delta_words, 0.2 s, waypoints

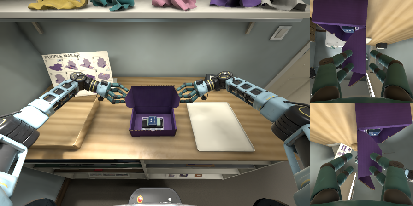R 142 430 434, -91 42 -5, 1 -8 -100, 39, tips 19 -28 131, 19 28 131, -19 28 131, -19 -28 131. L -167 430 429, 91 42 -2, -1 7 100, 39, tips 18 28 131, 19 -28 131, -19 -27 131, -19 28 131. Base. Head 0 49. Camera 611, 0 75 66, 100 0 0

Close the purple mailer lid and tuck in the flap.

R left 23 near 1 tipaway 0 open 1t500499499i500500500m500501500r500500500 L right 22 tipaway 0 close 1t500500500i500500500m500500500r500500500 E500499
